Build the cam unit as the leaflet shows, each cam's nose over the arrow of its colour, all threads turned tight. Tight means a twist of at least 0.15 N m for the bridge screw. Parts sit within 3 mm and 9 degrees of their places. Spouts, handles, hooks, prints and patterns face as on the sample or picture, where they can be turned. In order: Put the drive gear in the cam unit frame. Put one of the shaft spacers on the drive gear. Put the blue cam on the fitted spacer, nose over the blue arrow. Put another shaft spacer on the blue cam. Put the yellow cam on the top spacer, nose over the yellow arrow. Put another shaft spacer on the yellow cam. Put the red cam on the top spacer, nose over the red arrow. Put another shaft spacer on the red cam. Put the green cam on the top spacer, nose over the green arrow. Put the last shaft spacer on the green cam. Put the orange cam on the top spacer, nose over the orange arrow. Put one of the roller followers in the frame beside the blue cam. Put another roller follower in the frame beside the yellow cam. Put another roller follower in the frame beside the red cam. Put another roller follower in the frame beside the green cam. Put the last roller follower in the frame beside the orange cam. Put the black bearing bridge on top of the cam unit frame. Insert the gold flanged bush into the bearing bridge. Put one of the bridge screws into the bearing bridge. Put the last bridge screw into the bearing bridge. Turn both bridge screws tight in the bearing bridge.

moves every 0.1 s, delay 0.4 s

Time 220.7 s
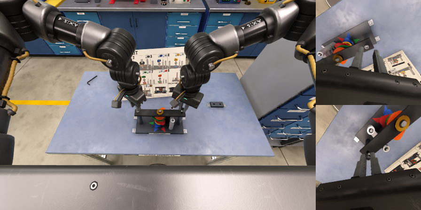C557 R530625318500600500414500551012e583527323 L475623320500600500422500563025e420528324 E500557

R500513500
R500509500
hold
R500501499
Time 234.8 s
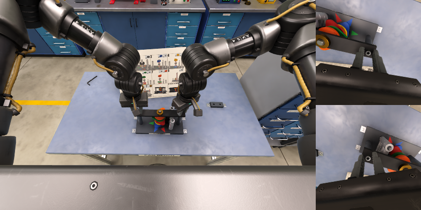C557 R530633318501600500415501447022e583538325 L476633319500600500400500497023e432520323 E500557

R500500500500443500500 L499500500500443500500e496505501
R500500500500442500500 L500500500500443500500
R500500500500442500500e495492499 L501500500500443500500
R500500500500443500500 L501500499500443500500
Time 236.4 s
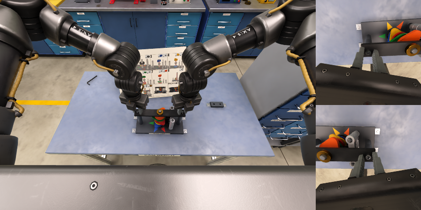C557 R530633318501600500594499533022e581530324 L476633319500600500598500481023e426528324 E500557

R500500500500444500500 L500500500500444500500
R500499500500443500500 L500500500500443500500e498505501
R500500499499442500500 L500500499500442500500
R500500500499444500500 L500500500500444500500
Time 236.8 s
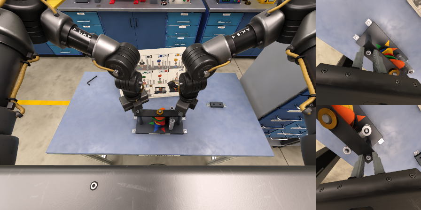C557 R530633318500600500541499591022e580529324 L476633319500600500582500557023e425531325 E500557

R500500500500443500500e497494499 L500500500500443500500e499504500
R500500500500447500500 L500500500500447500500
R500500499500465500500 L500499499500465500500
hold
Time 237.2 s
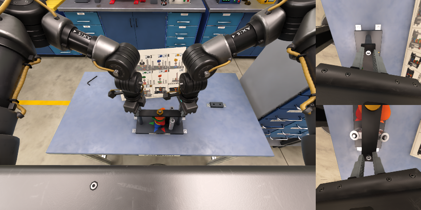C557 R530633318500600500463500593022e579528324 L476633319500600500515500599023e423533325 E500557

L500500500
R500500500500500500478 L500501500500500500478
hold
hold
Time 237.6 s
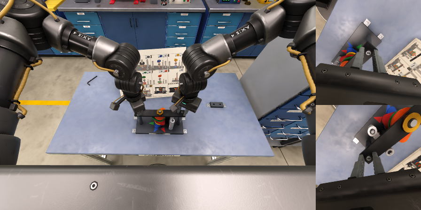C557 R530633318500600500412500548022e578526324 L476633319500600500449500586023e423535325 E500557

hold
hold
hold
R501500500500523500500 L500500499500523500500
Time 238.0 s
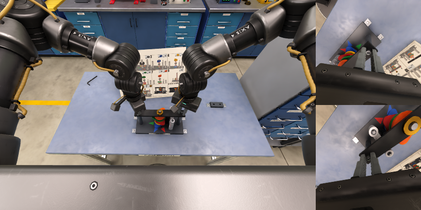C557 R530633318500600500411500546012e578526324 L476633319500600500447500585013e422535325 E500557

R501500500500545500500e502502500 L500500499500545500500
R501500500500556500500 L500500499500556501500
R501500500500557500500 L500500499500557501500e505492499
R501500499500557500500 L500500499500557501500
R501500499500557500500 L500500499500557500500
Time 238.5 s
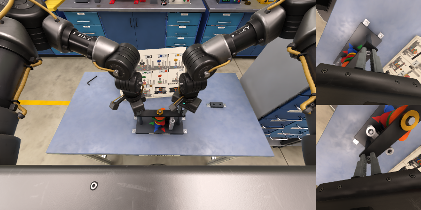C557 R530633318500600500422500563012e578526324 L476633319500600500465500594013e423535325 E500557

R501500499500557500500e501503501 L500500499500557500500e503494499
R501500499500557499500 L500500499500557500500
R501500498500557499500 L500500499500557501500
R501500498500557500500 L500500499500557501500
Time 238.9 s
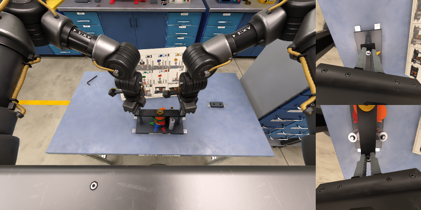C557 R530633318500600500491500600012e579528324 L476633319500600500543500590013e424532325 E500557

R501500498500557500500e503503500 L500500499500557500500e504493499
R501500498500557500500 L500500499500557500500
R501500497499557500500 L500500499500557500500
R500500497499557500500 L500500499500557500500
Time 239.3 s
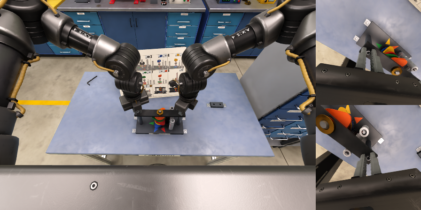C557 R530633318500600501566499575012e580530324 L476633319500600500595500532013e425530324 E500557

R500500497499557500500e501503500 L500500499500557500500e504493499
R500500497500558500500 L500500499500558500500
R500500497500557500500 L500500499500557500500
R499500497499556500500 L500500499500557500500
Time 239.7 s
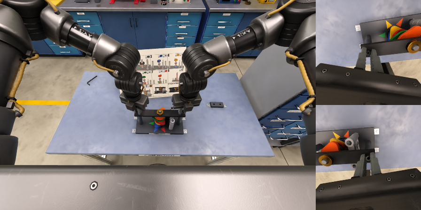C557 R530633318500600501600500505012e581531324 L476633319500600500589500454013e426528324 E500557

R499500497499557501500e502504500 L500500499500557500500e506493498
R499500498500557501500 L500500499500557500500
R499500498500557500500 L500500499500557500500
R499500498499557500500 L500500499500557500500
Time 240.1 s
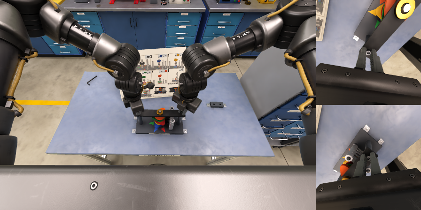C557 R530633318501600501573500431012e582533324 L476633319500600500528500404013e428526324 E500557

R499500498499557501500e503504500 L500500499500557500500
R499500498500556501500 L500500499500556500500
R499500499500557500500 L500500499500557500500e506493498
R499500499500554500510 L500500499500554500510
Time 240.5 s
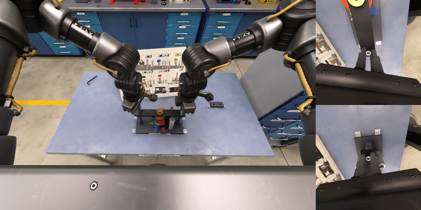C557 R530633318501600500500500400012e582535325 L476633319500600500450500414013e429523323 E500557

R499500499500535500500 L500500499500535500500
L500499499500514500500
R499499500500502500500
R500499500500496500500 L500500500500496500500
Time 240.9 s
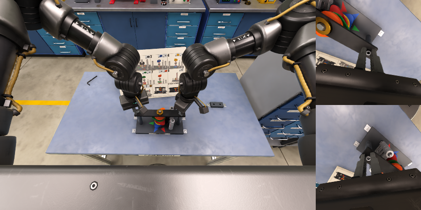C557 R530633318501600500428500430012e583537325 L476633319500600500403500476013e431521323 E500557

R500500500500478500500 L500500500500477500500
R500500500500457500500e499495500 L500500501500457500500
R500500500500445500500 L500499500500445500500
R500499500500444500500 L499500500500444500500e498504501
